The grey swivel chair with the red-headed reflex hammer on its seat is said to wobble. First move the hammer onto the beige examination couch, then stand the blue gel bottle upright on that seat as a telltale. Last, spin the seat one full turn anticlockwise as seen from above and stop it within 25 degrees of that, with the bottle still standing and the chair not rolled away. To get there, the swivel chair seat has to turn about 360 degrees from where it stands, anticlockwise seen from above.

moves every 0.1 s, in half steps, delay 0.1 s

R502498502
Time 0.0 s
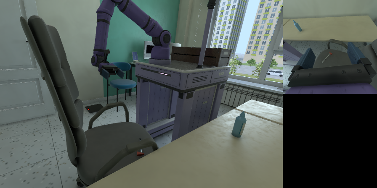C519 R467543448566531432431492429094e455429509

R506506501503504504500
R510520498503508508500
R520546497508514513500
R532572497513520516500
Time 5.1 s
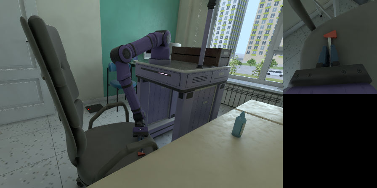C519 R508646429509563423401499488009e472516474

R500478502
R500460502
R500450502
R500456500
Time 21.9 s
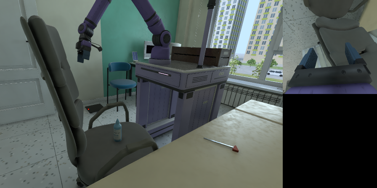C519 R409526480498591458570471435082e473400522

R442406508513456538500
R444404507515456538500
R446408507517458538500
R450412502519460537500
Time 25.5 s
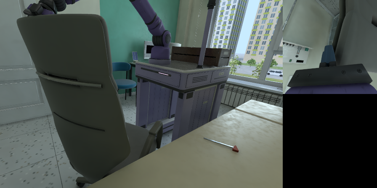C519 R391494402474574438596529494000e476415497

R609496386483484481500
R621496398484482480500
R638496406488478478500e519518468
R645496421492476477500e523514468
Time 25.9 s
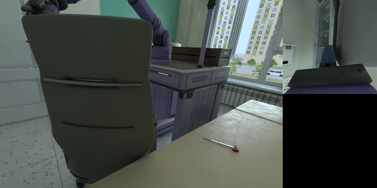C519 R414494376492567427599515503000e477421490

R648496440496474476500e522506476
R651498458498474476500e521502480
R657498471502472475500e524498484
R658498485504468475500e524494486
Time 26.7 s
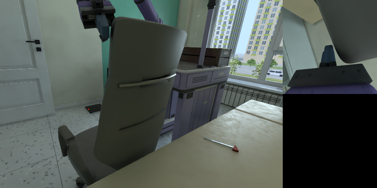C519 R480494360546561435588480543000e488420482

R638498560516464485500
R632500575518462487500e533472505
R627500590519462491500
R616498600519462495500
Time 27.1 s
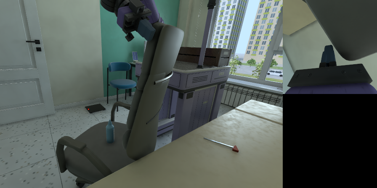C519 R512494372569560459569464563000e494414483

R607498614522462496500
R598498623522462498500
R581498630523462502500e539456526
R568500639523462504500
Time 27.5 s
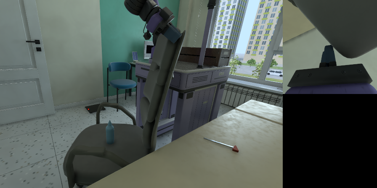C519 R536494396578562489548452573000e501405488

R555500645524464508500
R540500653526462510500
R524498654526464512500
R509498659527464514500
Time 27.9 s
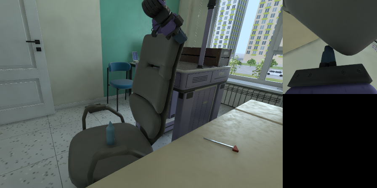C519 R549494427573564522530440574000e509395495

R493498659527464518500
R477500654528466520500e534462545
R463500650528470520500e530466546
R446498649528472522500e522470547
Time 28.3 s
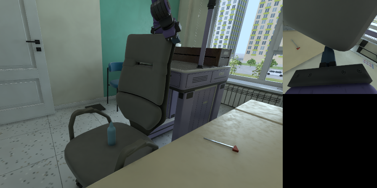C519 R549494462556564553519428567000e516386506

R429498642526474524500e516474546
R416498638527476526500
R404496626523478527500
R392496616521478529500
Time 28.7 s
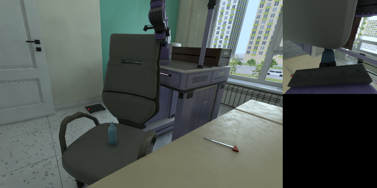C519 R535494494533558575520418554000e520380516

R382496603519480529500
R373498590515480530500
R365498578511480531500
R355496565507478531500
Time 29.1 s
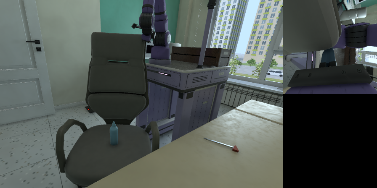C519 R510494517509550586529416546000e518378523

R346496550503474532500
R344496535501470530500
R343498517499466529500
R338498501495464529500
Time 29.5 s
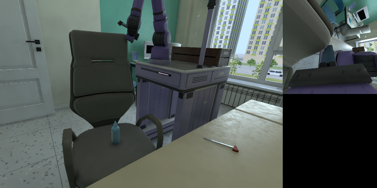C519 R477493529482546587539422549000e512378526

R337498483491460528500
R342498468490458524500
R344498451487456520500
R349496436487456518500
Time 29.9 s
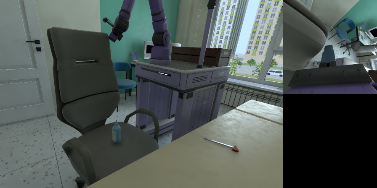C519 R443493527451543576537432563000e504381524

R359496420487454516500
R367496407486452513500
R386496402487456508500
R400498399491458506500
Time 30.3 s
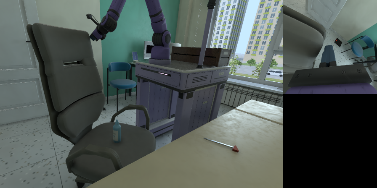C519 R412493511425542551520442579000e496386521

R419498402492462503500
R429496405492464503500
R444496410492466503500
R455498416494470501500
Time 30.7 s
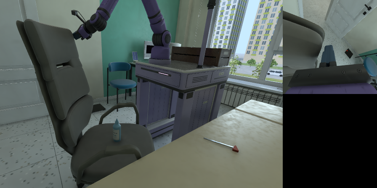C519 R393493490413542525499447585000e489391517

R467498424496474501500
R474498431496478501500
R480498444498482500500
R486496456498484500500
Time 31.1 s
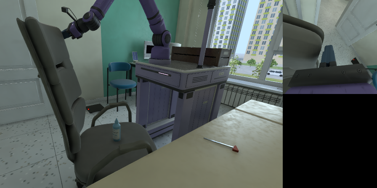C519 R385493473409542506482449584000e485395513

R492498467498488500500
R496496478498492500500
R497496492
R499496508
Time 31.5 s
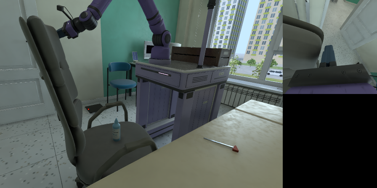C519 R382493465409542498475450583000e484397512

R508498525
R514498532
R510498523
hold
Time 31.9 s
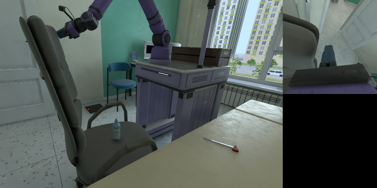C519 R383493469409542497474450583000e484396514

hold
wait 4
R500496502
hold
hold
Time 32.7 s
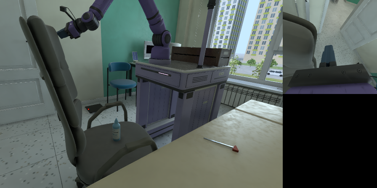C519 R383493470409542497474450583000e484395515

hold
R508498511500500500540
R516498522500500500540
R528498534500500498540
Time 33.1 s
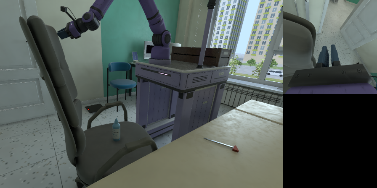C519 R384493472409542497474450583021e484395515

R540498542501500494540
R552500546500500490540
R558500543500500486523
R559500539501500484500
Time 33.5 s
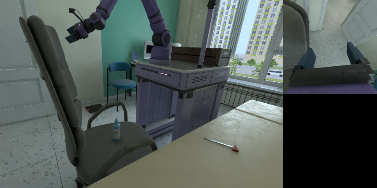C519 R394494480412547497471452583094e489390521

R556502533501500484500
R543502525502500486500
R529500517500500490500
R515498508
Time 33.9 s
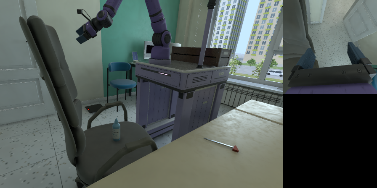C519 R404494487417556497466455582094e496384526

hold
hold
hold
hold
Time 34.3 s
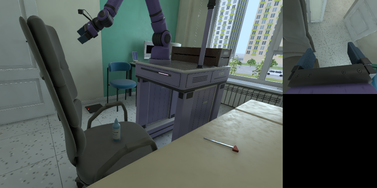C519 R405494487418557497466455582094e497383527

R502498502
hold
hold
hold
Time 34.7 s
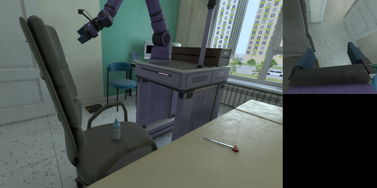C519 R405494487418557497466455582094e497383527

hold
hold
hold
hold
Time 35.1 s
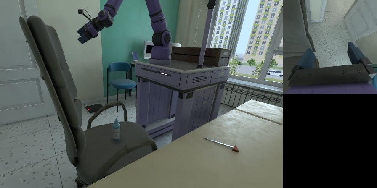C519 R405494487418557497466455582094e497383527

done
